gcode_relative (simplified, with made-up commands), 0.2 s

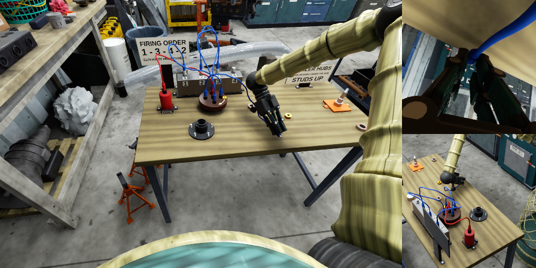R 581 -513 51, -77 -19 -60, 25 -97 -1, 15. Base. Camera 128 -25 619, 66 -20 -72, -29 -96 0

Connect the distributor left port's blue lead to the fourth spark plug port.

G91 G1 X23.1 Y0.5 Z31.0 A3.4 B-5.2 C2.8 S0.3
